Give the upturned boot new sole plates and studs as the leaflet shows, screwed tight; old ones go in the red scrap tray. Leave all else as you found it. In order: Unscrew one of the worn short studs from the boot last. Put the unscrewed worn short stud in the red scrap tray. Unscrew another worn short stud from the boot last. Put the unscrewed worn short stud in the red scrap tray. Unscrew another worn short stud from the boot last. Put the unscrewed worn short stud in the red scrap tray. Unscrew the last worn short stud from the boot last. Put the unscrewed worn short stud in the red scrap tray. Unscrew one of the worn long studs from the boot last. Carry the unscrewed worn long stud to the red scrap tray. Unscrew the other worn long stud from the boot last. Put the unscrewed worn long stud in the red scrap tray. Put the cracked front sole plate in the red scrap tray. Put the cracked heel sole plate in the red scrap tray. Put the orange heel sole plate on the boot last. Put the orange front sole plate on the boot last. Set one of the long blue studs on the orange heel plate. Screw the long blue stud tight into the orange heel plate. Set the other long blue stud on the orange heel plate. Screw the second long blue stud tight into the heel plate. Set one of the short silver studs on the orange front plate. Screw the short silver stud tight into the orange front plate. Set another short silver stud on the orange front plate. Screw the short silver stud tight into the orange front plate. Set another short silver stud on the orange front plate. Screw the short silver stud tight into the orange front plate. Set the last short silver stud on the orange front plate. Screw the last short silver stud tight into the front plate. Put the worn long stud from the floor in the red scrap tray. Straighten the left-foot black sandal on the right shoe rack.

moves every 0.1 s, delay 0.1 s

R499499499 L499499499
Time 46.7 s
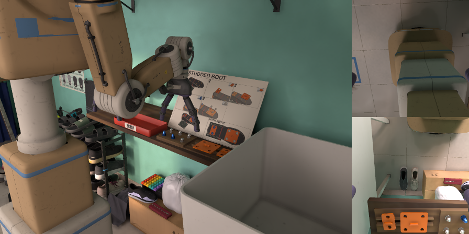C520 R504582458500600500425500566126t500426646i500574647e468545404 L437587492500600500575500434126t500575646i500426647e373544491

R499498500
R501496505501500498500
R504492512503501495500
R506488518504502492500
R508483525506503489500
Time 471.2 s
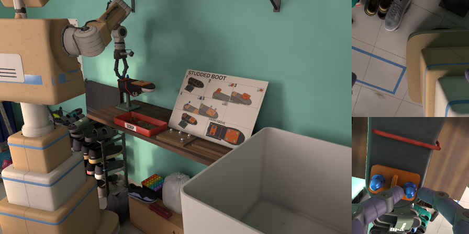C520 R427581634500600499452499412016t500484646i500516646e438496580 L318636607500600500596500473126t500575646i500426647e272595563

R501499499500449500500
R500499498500468500500e499502501
R499499498500488500500
hold
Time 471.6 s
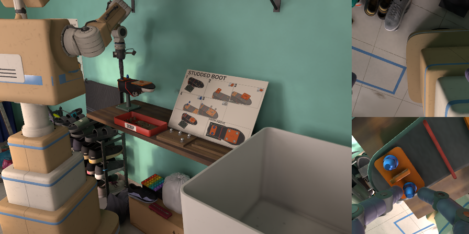C520 R427581634500600500524500403017t500483646i500516646e439496580 L318636607500600500596500473126t500575646i500426647e272595563

hold
Rt500506500i500496501
hold
R500499498500501500500t500506499i500495500
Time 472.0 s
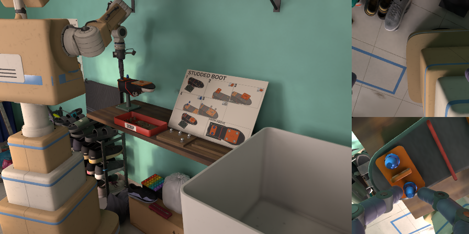C520 R427581634500600500528500404015t500484646i500516646e439497580 L318636607500600500596500473126t500575646i500426647e272595563

R500499498500502500500t500501499i500494499
R500499498500503500500t500504498i500495498
R501499498500508500500t500511496i500487495
R500499498500526500500t500517493i500479490
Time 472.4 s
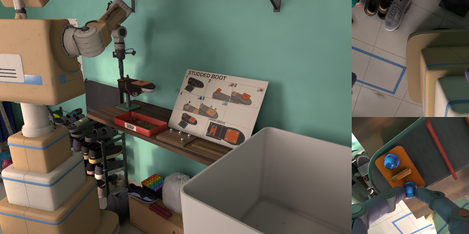C520 R427581634500600500525500403009t500486646i500512647e439497580 L318636607500600500596500473126t500575646i500426647e272595563

R500499498500545500500t500518492i500477488
R501498498500555500500i500477488
R500499498500557500500e500505502
R500499498500556500500e498501501
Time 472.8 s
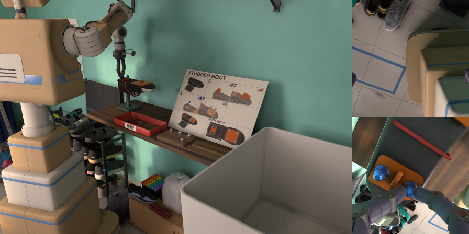C520 R427581634500600500469500405006t500488646i500511646e440500581 L318636607500600500596500473126t500575646i500426647e272595563

R500498498500556500500e497500501
R500499498500557500500e498502501
R500499498500557500500e497500501
R500498498500556500500
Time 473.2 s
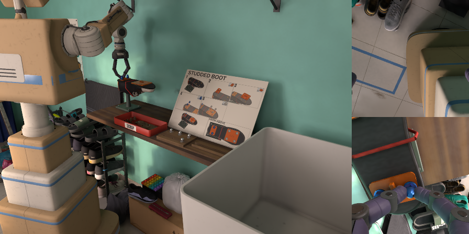C520 R427581634500600500409500458006t500488646i500511646e440500581 L318636607500600500596500473126t500575646i500426647e272595563

R500499498500556500500e498502501
R500499498500557500500e498500500
R500498497500552500500
R500499498500533500500e498502501
